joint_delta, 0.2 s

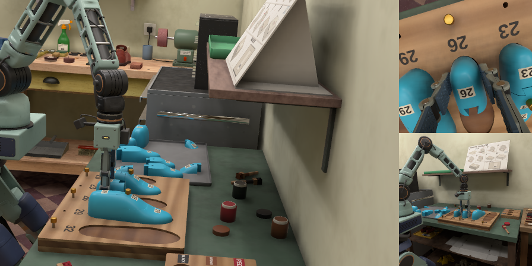R joints 18 30 -24 112 17 41 128, 386 -275 64, 0 -1 -100, 0 100 -1, 48. Torso joints 291. Base. Camera 593 -1533 573, 2 97 -26, 100 0 8

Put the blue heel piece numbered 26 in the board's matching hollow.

R500501501502501496499515 B500500500
